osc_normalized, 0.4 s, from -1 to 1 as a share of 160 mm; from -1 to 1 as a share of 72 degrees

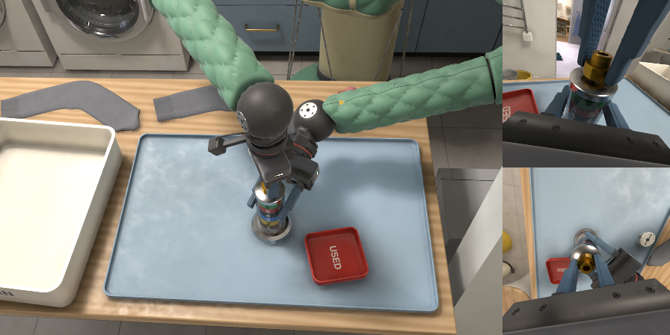R 921 129 167, 0 0 -100, -72 -69 0, 30. L 934 129 98, 96 -9 -25, -9 -100 0, 57. Camera 1428 386 1023, -50 -29 -82, -42 90 -6

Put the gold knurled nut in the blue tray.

[0.000, -0.004, 0.001, 0.004, -0.003, 0.665, 1.00, 0.000, -0.001, 0.000, 0.000, 0.000, 0.000, 0.14]
